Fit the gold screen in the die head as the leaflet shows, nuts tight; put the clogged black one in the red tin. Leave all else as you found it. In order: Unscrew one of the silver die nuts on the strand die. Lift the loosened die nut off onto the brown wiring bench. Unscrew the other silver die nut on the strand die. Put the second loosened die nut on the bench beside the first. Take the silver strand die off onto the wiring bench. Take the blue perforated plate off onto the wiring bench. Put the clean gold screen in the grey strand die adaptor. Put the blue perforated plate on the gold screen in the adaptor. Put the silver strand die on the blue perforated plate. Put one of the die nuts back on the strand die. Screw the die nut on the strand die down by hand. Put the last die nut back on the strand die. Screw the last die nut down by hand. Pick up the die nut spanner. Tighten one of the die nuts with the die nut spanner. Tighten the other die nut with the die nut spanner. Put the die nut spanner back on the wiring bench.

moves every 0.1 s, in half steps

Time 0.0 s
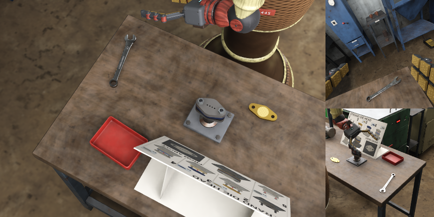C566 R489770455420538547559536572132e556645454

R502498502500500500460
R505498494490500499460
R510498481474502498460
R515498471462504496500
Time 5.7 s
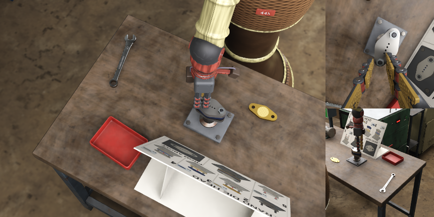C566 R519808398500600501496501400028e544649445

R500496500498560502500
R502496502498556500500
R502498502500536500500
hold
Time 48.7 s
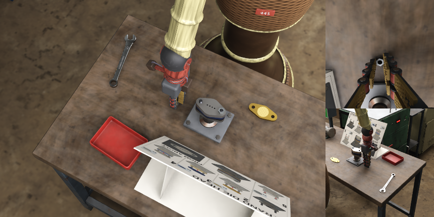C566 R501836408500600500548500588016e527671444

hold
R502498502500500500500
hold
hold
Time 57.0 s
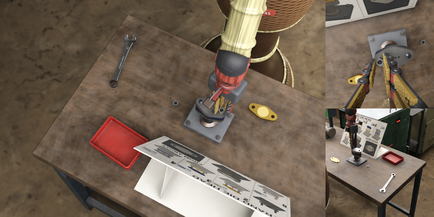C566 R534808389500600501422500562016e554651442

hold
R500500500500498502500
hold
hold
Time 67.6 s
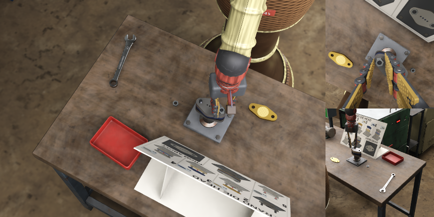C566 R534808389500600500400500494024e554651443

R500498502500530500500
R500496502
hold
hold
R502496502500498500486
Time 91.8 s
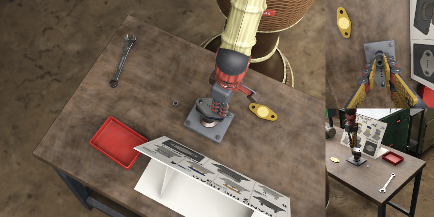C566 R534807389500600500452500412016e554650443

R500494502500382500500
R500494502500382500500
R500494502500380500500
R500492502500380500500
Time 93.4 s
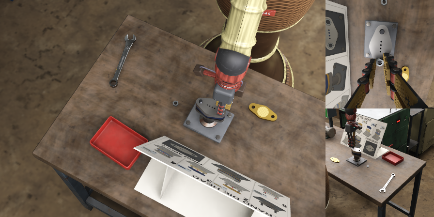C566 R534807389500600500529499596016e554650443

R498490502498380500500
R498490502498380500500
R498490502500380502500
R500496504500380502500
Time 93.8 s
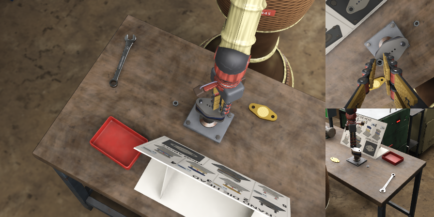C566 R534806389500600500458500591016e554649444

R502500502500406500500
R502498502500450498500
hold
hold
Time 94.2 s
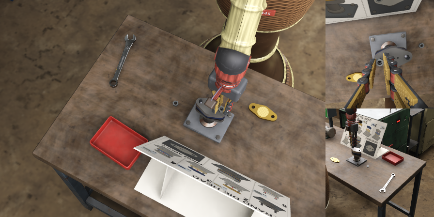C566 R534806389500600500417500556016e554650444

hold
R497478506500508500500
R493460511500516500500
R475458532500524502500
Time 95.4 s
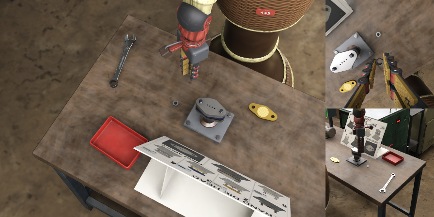C566 R511801417501600500459501591016e542642461

R477556534502536502500
R491574515502536502500
R500582504500534502500
R504586502500534502500
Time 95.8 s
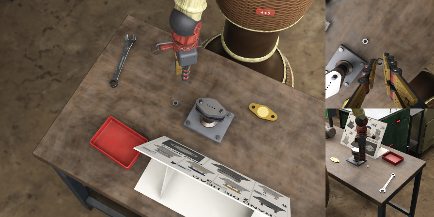C566 R508815421501600501483499599016e535651456

R504584502498532502500
R504576502498530502500
R502566502498526502500
R502548500498516500500
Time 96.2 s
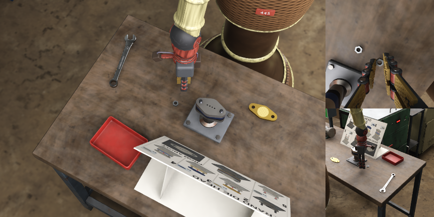C566 R508831421500600500504500600016e530664450

R504530502500508500500
R502512502
hold
hold
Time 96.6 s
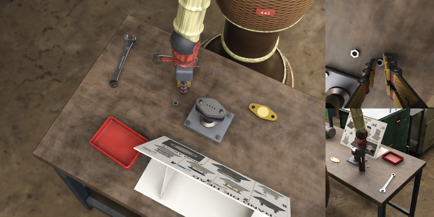C566 R508836422500600500508500600016e529668449

hold
hold
R504498500
R504498498
hold
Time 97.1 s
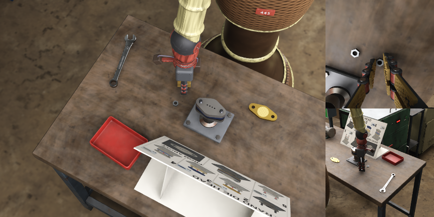C566 R508836421500600501508499600016e529668449

hold
hold
R502498502498500500540
R502498502498500500540
R502498502500500500540
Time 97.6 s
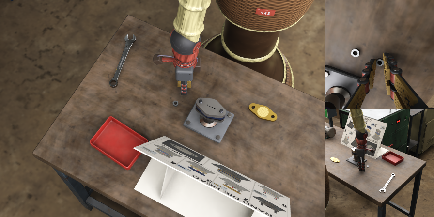C566 R508836421500600500508500600016e529668449

R502498502500500500540
R502498502500500500540
R502498502500500502540
R502496500500500502540
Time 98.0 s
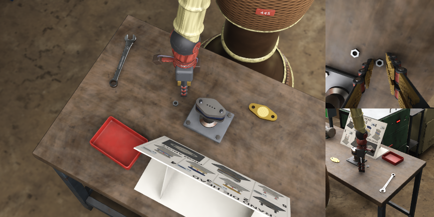C566 R508836421500600500508500600033e529668449

R502496500500500500533
hold
hold
hold
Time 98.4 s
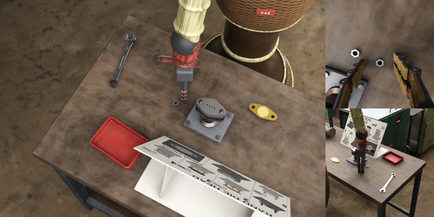C566 R508836421500600500508500600066e529668449

hold
R502486502
R502466502
R502438500500504500500
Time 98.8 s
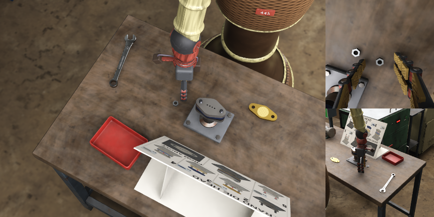C566 R508834421500600500508500600066e529666450

R502418502500510500500
R502404502500516500500
R502400502500518500500
R507400493500520500500
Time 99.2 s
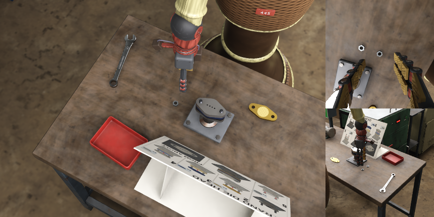C566 R508819421500600500516500599066e535652456

R516406481502522500500
R528426458502522500500
R544458434502522498500
R556484417500520498500
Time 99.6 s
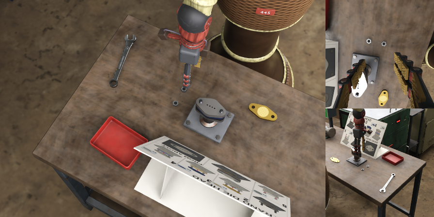C566 R513802414499600500532500595066e543643458

R559496409500520498500
R556502417500520500500
R551510428498518500500
R537524449498514500500
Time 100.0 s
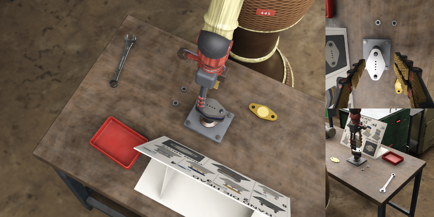C566 R524803397499600501545500589066e550646449

R521542474498510498500
R507550495498506498500
R500540502
R500522504
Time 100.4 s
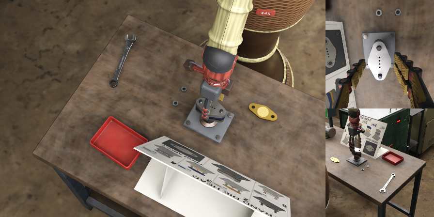C566 R527811393500600501549499587066e549653443

hold
hold
hold
hold
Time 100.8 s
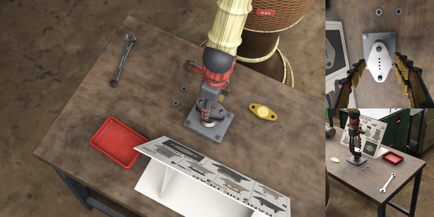C566 R527813393500600500549500587066e549654443

R500498500500500500475
hold
hold
hold
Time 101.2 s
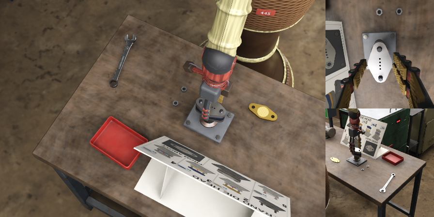C566 R527813393500600500549500587057e549654443

hold
hold
hold
hold
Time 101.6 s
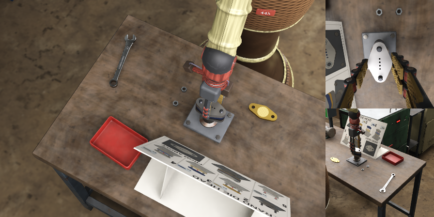C566 R527813393500600500549500587052e549654443

R500492502
R500476502
R500456502
R496436504
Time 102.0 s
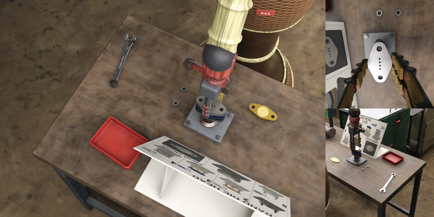C566 R527808393500600500549500587052e549651445

R487430511
R462448525
R434472540
R415492552
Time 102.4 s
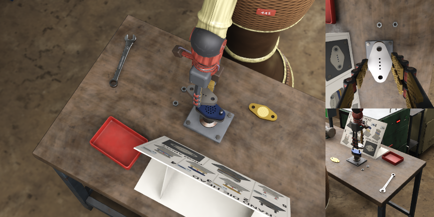C566 R518800399501600500549500587052e547645451

R404494555
R404496559
R406494560
R406496560
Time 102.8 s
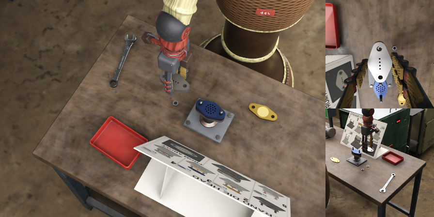C566 R500800409501600500549500587052e536645458

R408500558
R415520550
R430544544
R453568530
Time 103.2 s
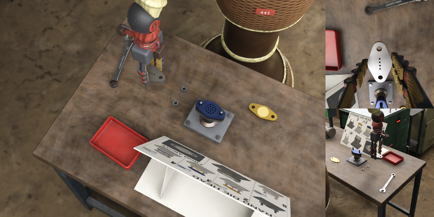C566 R482805419501600500549499587052e525650462

R476582516
R493588505
R502588502
R506580503
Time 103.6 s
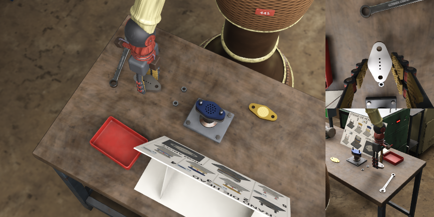C566 R479823421501600500549499587052e518664458

R506570503
R502550500
R504532500
R502512500
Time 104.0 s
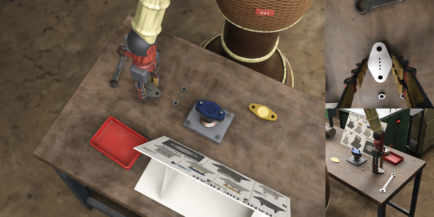C566 R479835421500600500549500587052e514673455

hold
hold
hold
hold
R502498500500500500511
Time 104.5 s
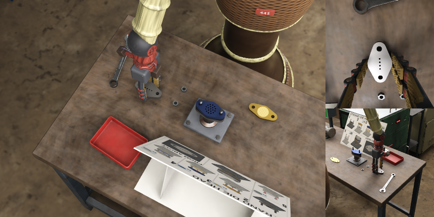C566 R479836421500600500549500587052e514674454

hold
hold
hold
hold
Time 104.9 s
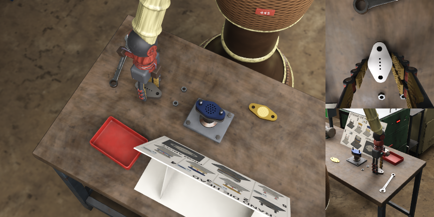C566 R479836421500600500549500587057e514674454

hold
hold
hold
R504484502
R502464502
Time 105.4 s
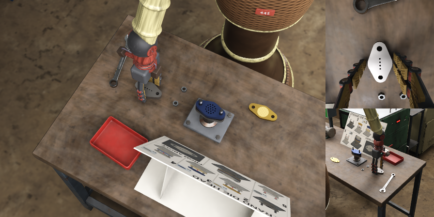C566 R479835421501600500549500587063e514673454

R502436500
R502416502
R502402500
R500396502
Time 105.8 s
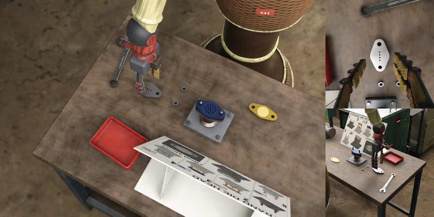C566 R479823421500600500549500587063e519661458

R509398495
R528408485
R553430471
R576460457
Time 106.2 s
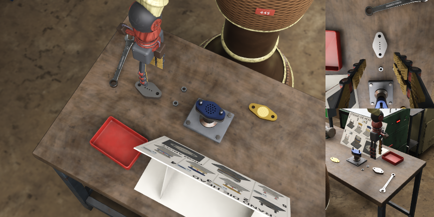C566 R484803418500600500549500587063e527649462

R591486448
R596496443500500500500
R596498445
R597498447
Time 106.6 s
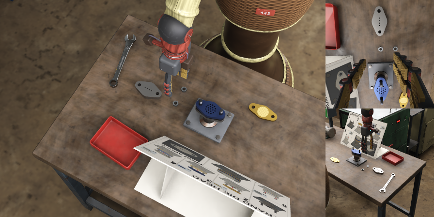C566 R503801407499600500549500587063e538646456

R597496447
R595496447
R585506454
R568524464
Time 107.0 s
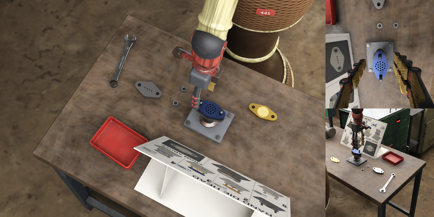C566 R521802396499600500549500587063e548646450

R542544478
R519558490
R502556500
R500542504
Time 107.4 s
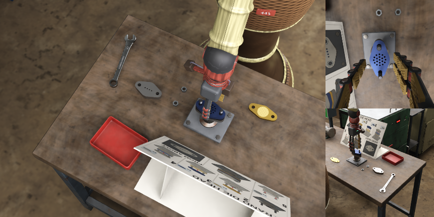C566 R527812393500600501549499587063e549654443

R500520502
R502506504
hold
hold
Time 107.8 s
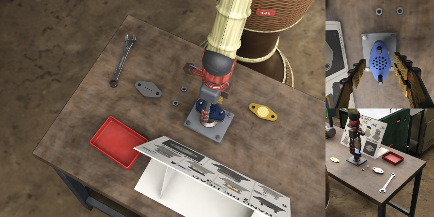C566 R527815393500600500549500587063e548656442

hold
R500498500500500500473
hold
hold
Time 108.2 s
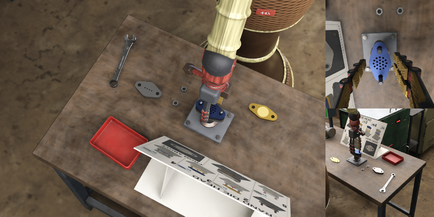C566 R527816393500600500549500587063e548656442

hold
hold
hold
hold
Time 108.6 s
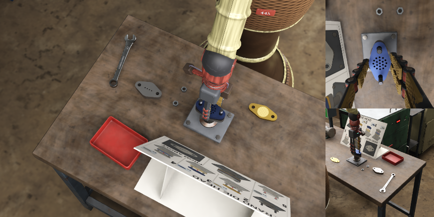C566 R527816393500600500549500587049e548656442

hold
R502492502
R502476502
R500456502
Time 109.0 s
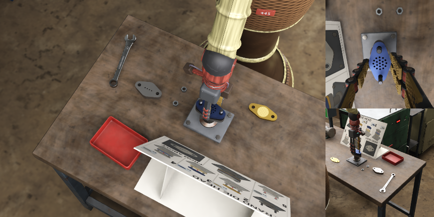C566 R527815393500600500549500587048e548655442

R500440500
R499434506
R488438519
R474450540
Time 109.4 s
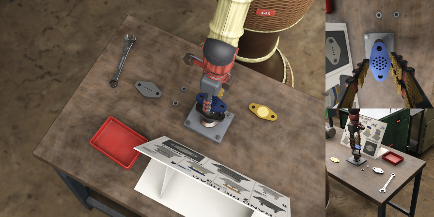C566 R526803394500600500549500587048e550647448

R458470566
R448488586
R441496595
R439496597
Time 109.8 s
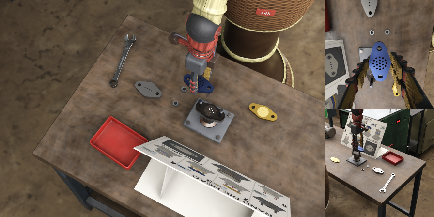C566 R516800409501600499549500587048e545642458

R439494597
R443496597
R443498595
R443502593
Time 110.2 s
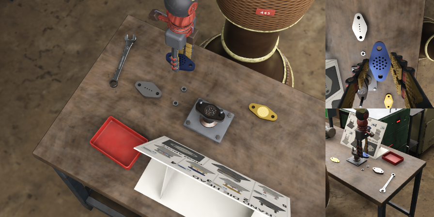C566 R503800429501600499549500587048e538640468

R448522587
R455544574
R471568550
R483582527
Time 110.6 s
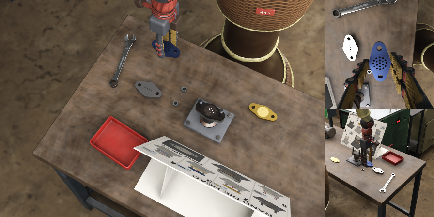C566 R493808443501600499549500587048e528645472

R499590512
R502590504
R504582500
R504572502
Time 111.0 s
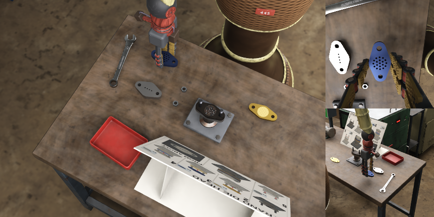C566 R493827444501600501549499587048e519659467

R502552502
R504534502
R502514500
hold
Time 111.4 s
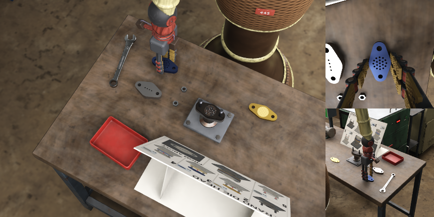C566 R493836445500600500549500587048e516666464

hold
hold
R502496502500500500511
hold
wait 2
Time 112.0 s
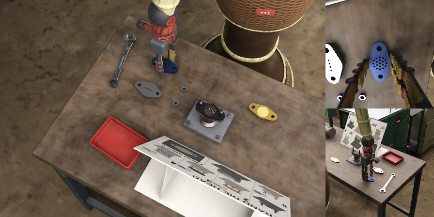C566 R493836445500600500549500587048e516667464

hold
hold
hold
hold
